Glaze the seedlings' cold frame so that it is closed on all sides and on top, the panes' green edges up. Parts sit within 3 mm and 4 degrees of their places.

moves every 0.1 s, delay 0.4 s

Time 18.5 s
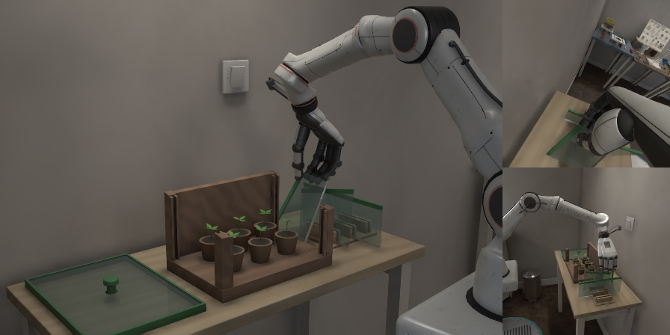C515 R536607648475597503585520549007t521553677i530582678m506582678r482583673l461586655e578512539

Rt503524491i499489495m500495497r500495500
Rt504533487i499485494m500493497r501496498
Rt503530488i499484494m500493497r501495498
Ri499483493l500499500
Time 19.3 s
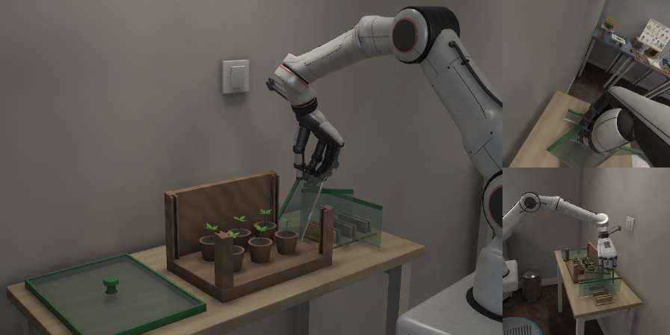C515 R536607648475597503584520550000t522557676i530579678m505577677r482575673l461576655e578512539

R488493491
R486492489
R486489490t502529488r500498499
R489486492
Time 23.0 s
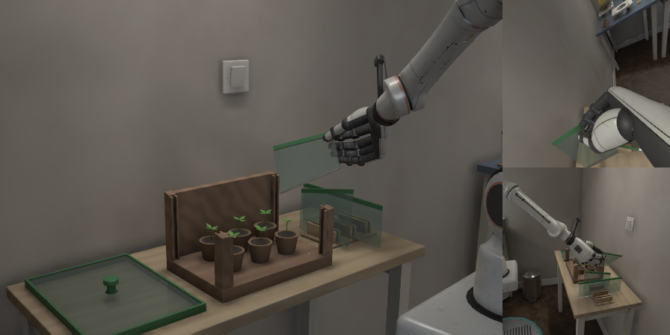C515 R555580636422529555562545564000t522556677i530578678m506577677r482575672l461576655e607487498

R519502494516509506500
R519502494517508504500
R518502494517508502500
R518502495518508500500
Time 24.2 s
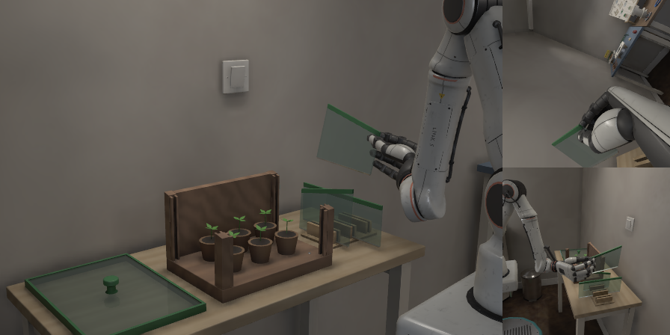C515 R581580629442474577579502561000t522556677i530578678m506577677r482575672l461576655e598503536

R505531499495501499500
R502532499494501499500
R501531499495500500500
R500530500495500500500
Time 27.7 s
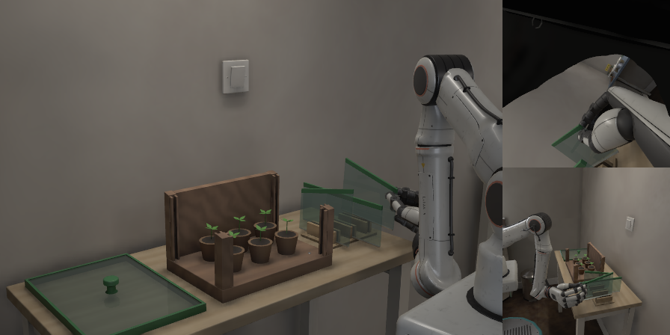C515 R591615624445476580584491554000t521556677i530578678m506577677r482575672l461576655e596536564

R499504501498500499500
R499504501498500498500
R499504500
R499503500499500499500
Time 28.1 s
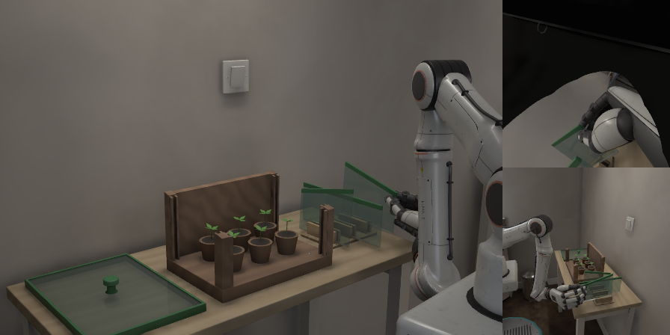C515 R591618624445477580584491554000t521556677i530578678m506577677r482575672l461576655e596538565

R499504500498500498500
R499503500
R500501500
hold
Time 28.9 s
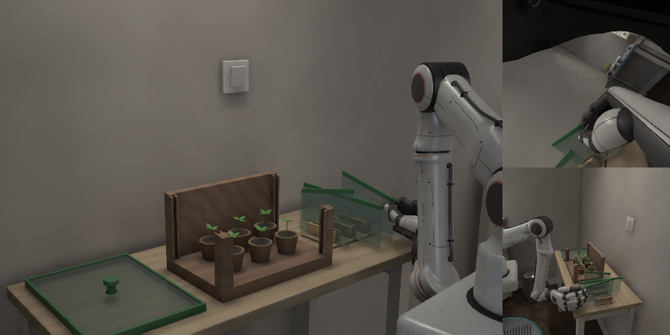C515 R590622625445482581583491555000t521556677i530578678m506577677r482575672l461576655e596539565

hold
Rt499516494i499491496m500496498r500499500
R501499499t500501500i500499500m500499500r500499500
Rt500499500i500501500m500501500r500501500l500501500
Rt500499500i500501500m500502500r500502500l500502500
Rt500499500i500502500m500503500r500503500l500503500
Rt500498500i500503500m500503500r500503500l500503500
Rt500492499i500508499m500508500r500510500l500510500
Ri500507499r500510500l501510500
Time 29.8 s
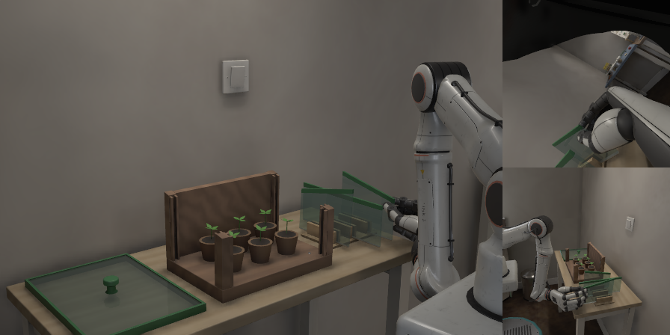C515 R590622625445482581583491555003t521554677i530580678m506577677r482575672l461576655e596539565

Ri500504500m500506500r500508500l501509500
Rl500505500
hold
hold
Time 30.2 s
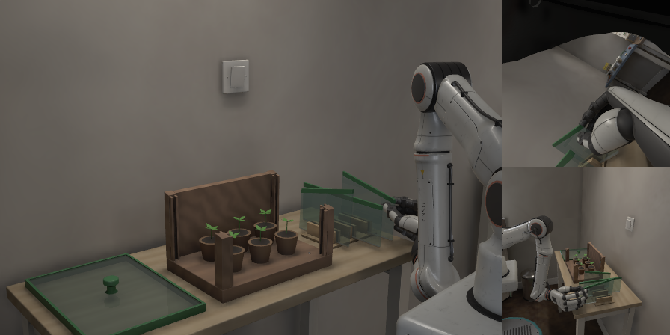C515 R590622625445482581583491555014t521549677i530585677m506584677r482583672l461584655e596539565

hold
R504501494
R508502488
R513503482
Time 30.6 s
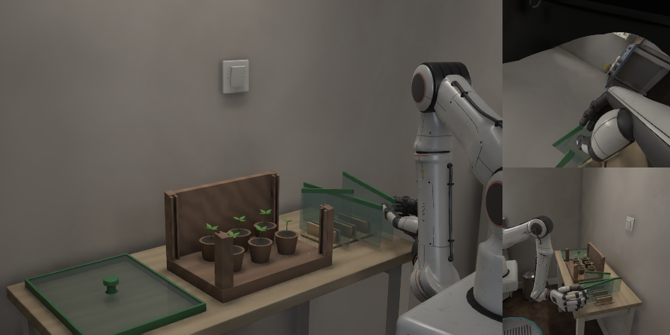C515 R590622625445482581583491555020t521546676i530588678m506588677r482588672l461591655e596539565

R514503480
R510503485500500500500
R505501493
R502500498
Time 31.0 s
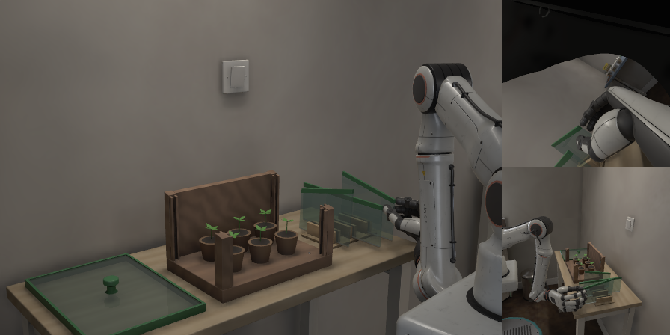C515 R592622621445482581583491555020t521546676i530588678m506588677r482588672l461591655e599540566

hold
R501499500500500500500
hold
R500499499
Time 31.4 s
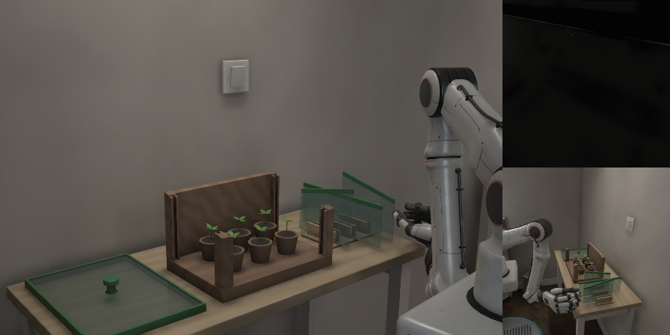C515 R596624616445483582583491554020t521546676i530588678m506588677r482588672l461591655e601542567

R500499499500500501500
R500496499499499505500
R502492499498498510500
R504488501496498515500
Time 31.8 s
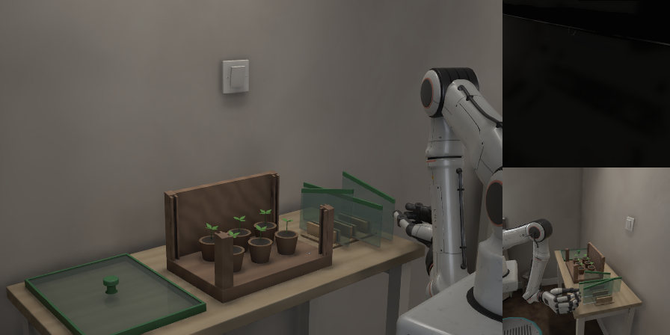C515 R596624616445483582583491554020t521546676i530588678m506588677r482588672l461591655e601542567

R506485504493498520500
R507486508491497523500
R507487512489497523500
R506489515487496520500
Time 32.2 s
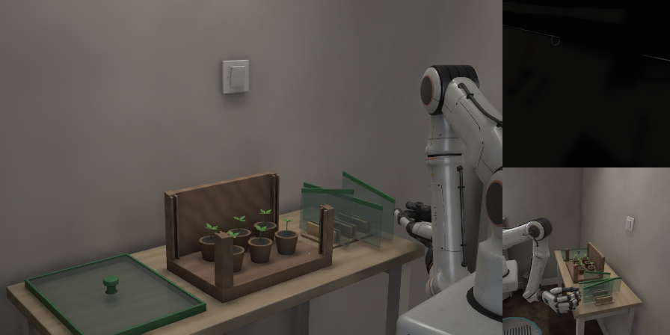C515 R597621616445478581583501556020t521546676i530588678m506588677r482588672l461591655e601537565

R504490516486495517500
R501489518486494514500
R498488519486493510500
R496487518486491506500
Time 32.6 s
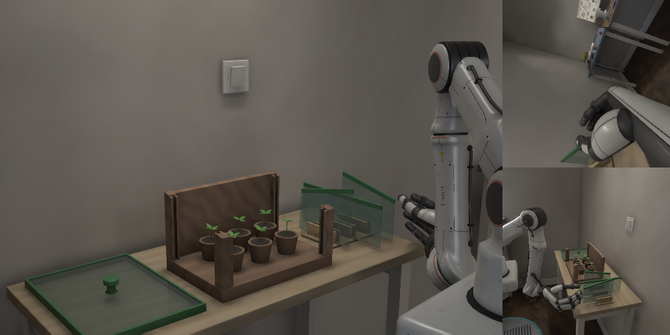C515 R600615621451470582574536557020t521546676i530588678m506588677r482588672l461591655e604522556

R495485517485490502500
R495485514485490497500
R494485512486489492500
R495487509486489488500
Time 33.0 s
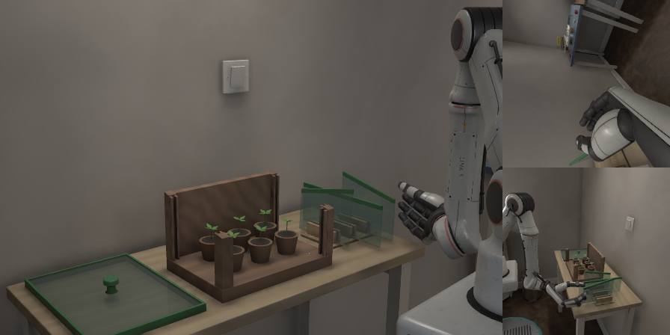C515 R600611629449475582558561554020t521546676i530588678m506588677r482588672l461591655e611507542

R496488507487489484500
R497490504487489480500
R497491504487489477500
R497493503489490474500
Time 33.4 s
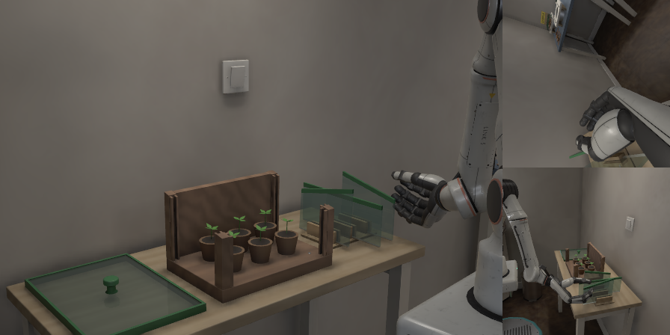C515 R596607635436494576552569550020t521546676i530588678m506588677r482588672l461591655e614495524

R496493502491491473500
R494492502492492474500
R492492503494493475500
R488492504496493477500
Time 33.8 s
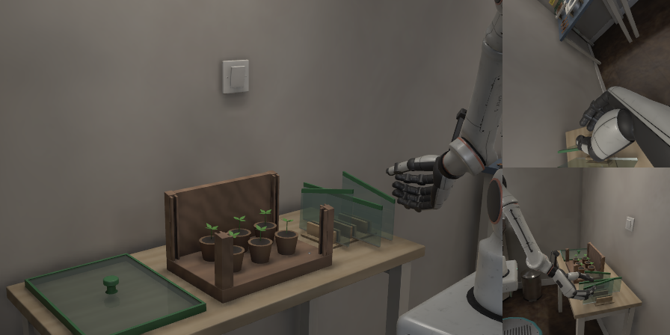C515 R594605637428529563564561546020t521546676i530588678m506588677r482588672l461591655e613490511

R483491504498493478500
R480489504499493479500
R474487505501493479500
R468487505502492480500
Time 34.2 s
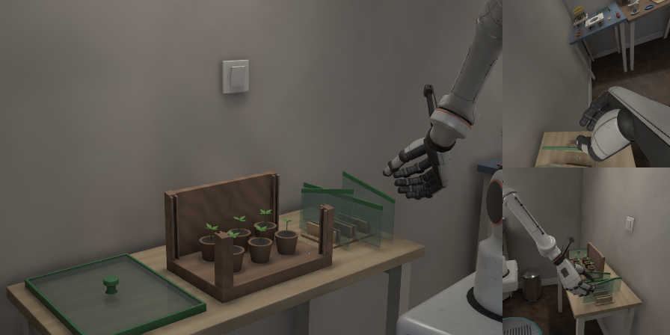C515 R593603637439562550578538549020t521546676i530588678m506588677r482588672l461591655e609488505

R471490503503494484500
R479493501502496490500
R489497500501497496500
hold
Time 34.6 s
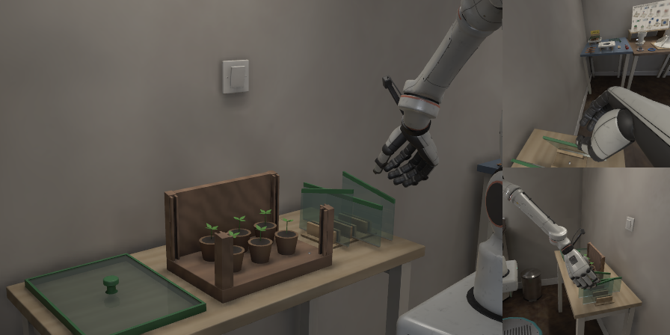C515 R582598639459581543580509559020t521546676i530588678m506588677r482588672l461591655e605488506

hold
hold
hold
hold
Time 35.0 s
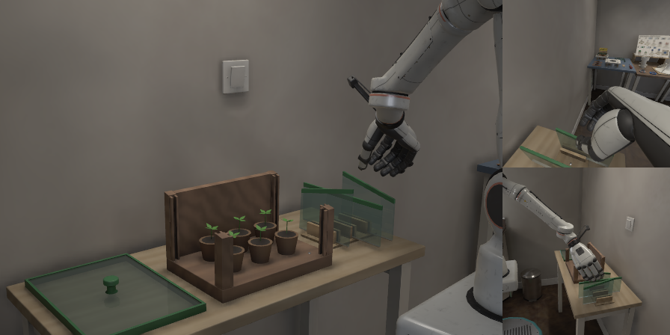C515 R577597640466584542578500562020t521546676i530588678m506588677r482588672l461591655e603489507

hold
R499505500
R498512501
R498519503
R498522503501501500500
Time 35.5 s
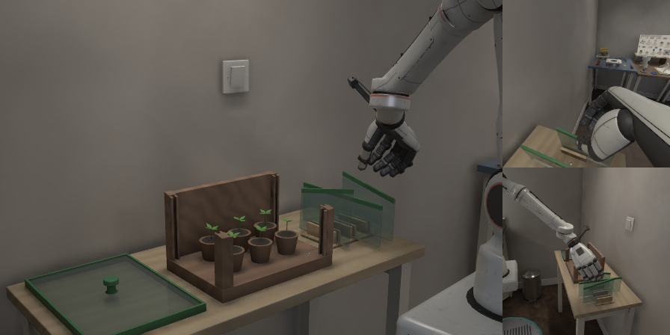C515 R577597640466584543578501562020t521546676i530588678m506588677r482588672l461591655e604489507

R497523503
R497521502t500502500i500498500m500498500r500498500l500496500
R498517502t500504500i500496500m500496500r500495500l500494500
R499513501500500500500i500496500l500494500
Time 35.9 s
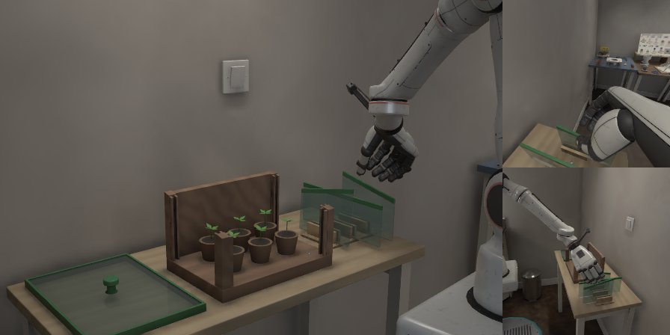C515 R576603641466584543578501562020t521546676i530588678m506588677r482588672l461591655e602490512

R499507500t500503500i500495500m500496500r500495500l500494500
Rt500503500i500495500m500496500r500495500l500494500
Ri500495500m500496500r500495500l500494500
Rt500503500i500495500m500496500r500495500l500495499
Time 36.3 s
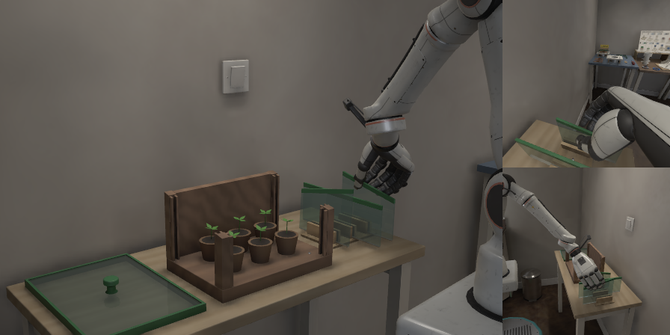C515 R575612642466583543579500562015t521548676i530585678m506585677r482585673l461586655e599493518

Rt500503500i500495500m500496500r500495500
Rt500503501i500499500m500496501r500501500
Rt500499500m500496500
Rt500503499i499497499m500500499r500498499
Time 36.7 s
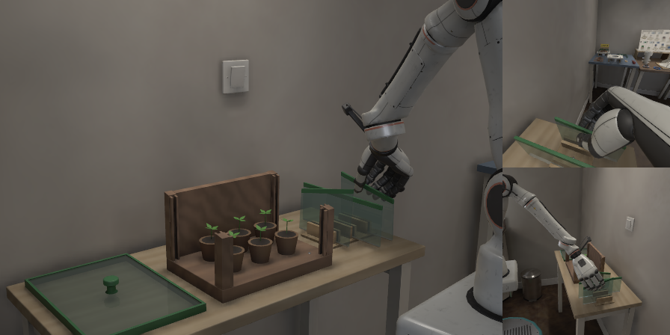C515 R575613643466583543579500562006t522551676i530579678m506580677r482579673l461579656e599493518

R500499499t501509497i499493498m500499498r500498499
R500493499t501514496i499490497m500497498
R500485499t501514495r501498499
R500477499m500496499
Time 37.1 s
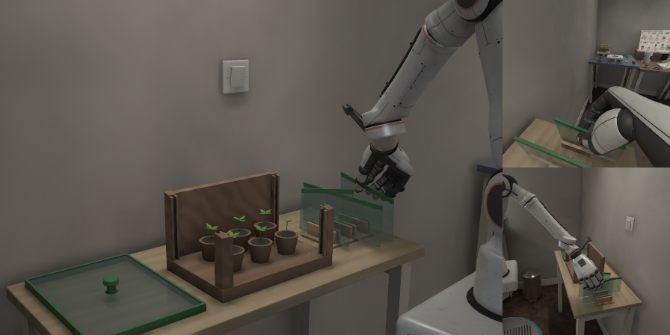C515 R575613643466583543579500562004t522552677i530577678m506578678r482579673l461577655e599493518

R500473499t501514496i500491497r500499500
R500477499t501514496
R500484499
R501491500
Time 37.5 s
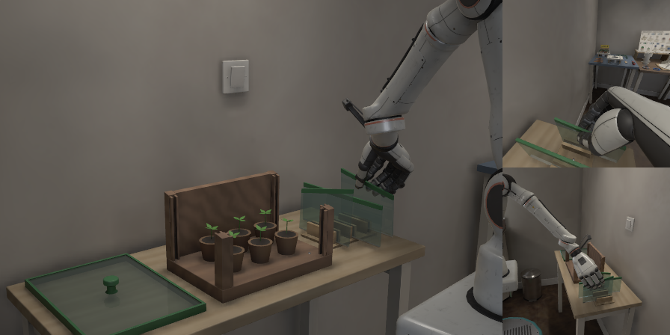C515 R575606643466583543579500562001t521554676i530576678m505577678r483578672l461577655e600492515

Ri498490496m501496498r500498499
hold
hold
R500491499
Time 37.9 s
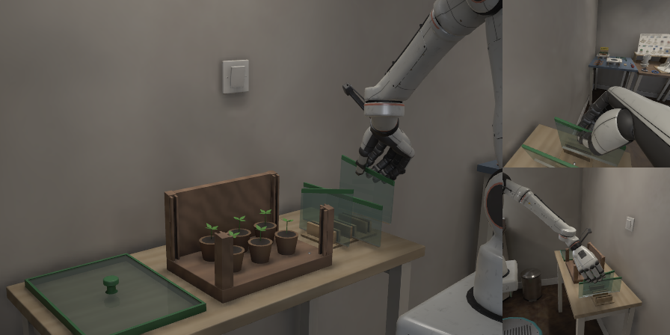C515 R575600643466583543579500562001t522554676i531576679m505577678r482578673l461577655e602490511

R500481499
R501468499
R501458499
R500449499
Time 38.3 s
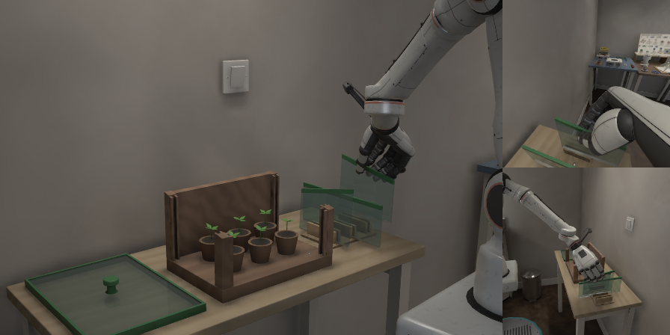C515 R575599643466584543579500562001t522554676i529576678m506577678r482577672l461577655e602490510

R497444497
R488445491
R478452483
R466467475501500499500
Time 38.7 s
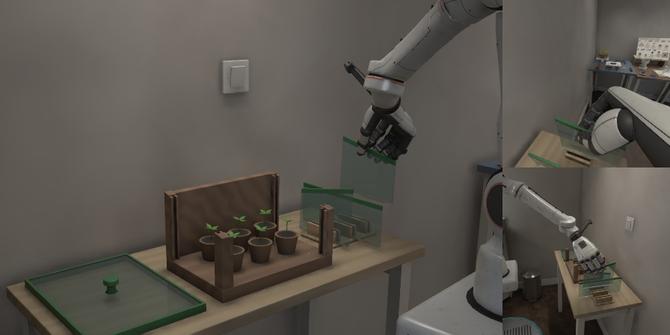C515 R575582643466583544579500561001t522554676i529576678m506577678r482577672l461577655e605488502

R456483469
R451496466501500500500
R451502466501500500500
R452504466
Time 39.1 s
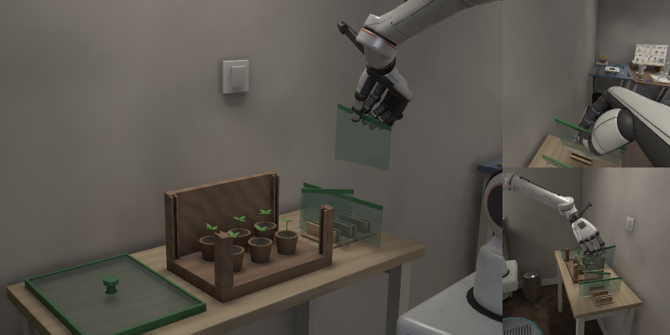C515 R566562636467583544579499561001t522554676i529576678m506577678r482577672l461577655e607486494

R453505467501499500500
R460507472
R467510477500499500500
R477510484r501500500
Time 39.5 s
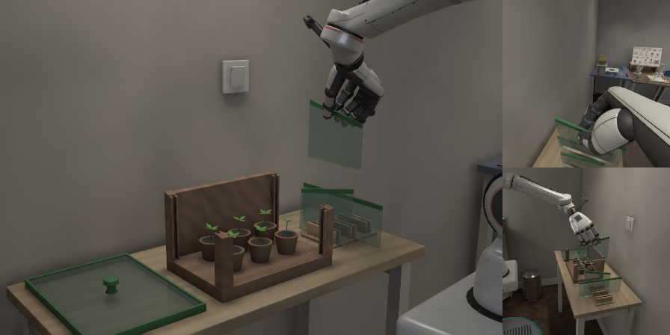C515 R545562622468583546580497560001t522554676i529576678m506577678r482577672l461577655e605486492

R486509490
R494505495
R499501498
hold
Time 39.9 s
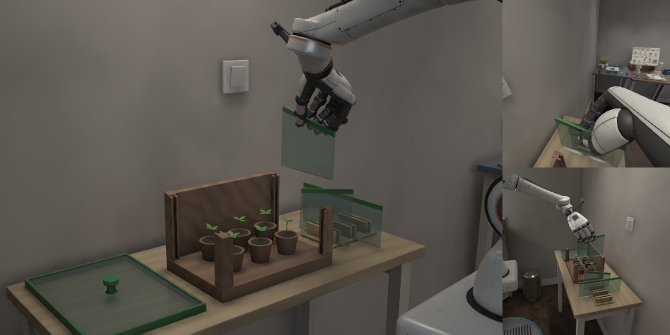C515 R530565612469583547579496561001t522554676i529576678m506577678r482577672l461577655e601487493

hold
hold
hold
hold
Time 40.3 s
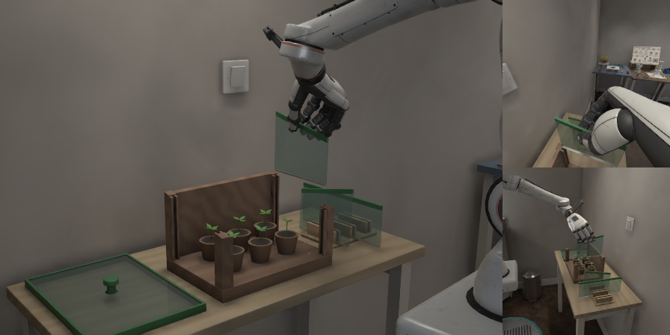C515 R528566611468583546579496561001t522554676i529576678m506577678r483577672l461577655e601487494

hold
R500500500500500499500
R500502500
R500504500
R501505499
R501505499
R501505500
